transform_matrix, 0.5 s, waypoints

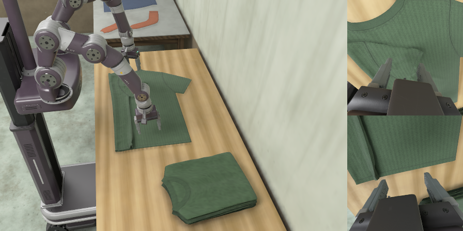R 441 -227 912, 13 0 -99, 99 0 13, 86. L 425 310 910, 14 -9 -99, 84 -52 17, 60. Base. Camera 300 -1291 1955, 18 73 -67, 98 -20 4
right matrix: -0.001 0.992 0.127 0.441 1.000 0.001 0.001 -0.227 0.001 0.127 -0.992 0.912; gripper: 0.086
left matrix: 0.531 0.835 0.141 0.425 0.847 -0.523 -0.092 0.310 -0.003 0.168 -0.986 0.910; gripper: 0.060
base: 0.000 0.000 0.000

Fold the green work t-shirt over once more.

right matrix: -0.001 0.991 0.130 0.439 1.000 0.001 0.001 -0.227 0.001 0.130 -0.991 0.913
left matrix: 0.531 0.835 0.143 0.423 0.847 -0.523 -0.092 0.310 -0.002 0.170 -0.985 0.911
base: 0.044 0.001 -0.001
